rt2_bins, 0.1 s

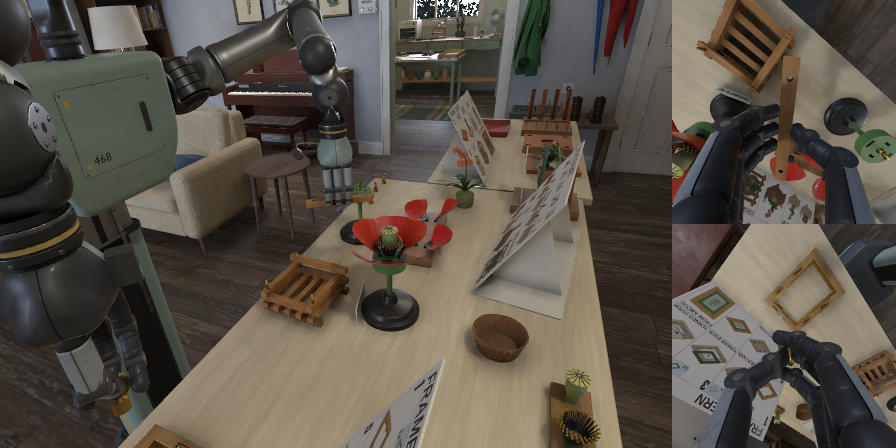R 525 -373 322, 1 0 -100, -77 64 -1, 0, tips 0 0 143, 23 -3 143, 0 8 147, -23 -6 143. L 463 257 224, 1 -2 -100, -49 87 -2, 10, tips 0 15 145, 23 -12 147, 0 -12 147, -23 -12 147. Base. Camera 834 -500 607, -40 79 -48, 91 41 -7

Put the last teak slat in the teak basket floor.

0 128 128 128 128 128 128 254 128 128 128 128 128 128 128 128 128 128 128 128 119 110 122 128 128 114 255 128 128 128 128 128 128 128 128 128 128 128 128 128 128 128
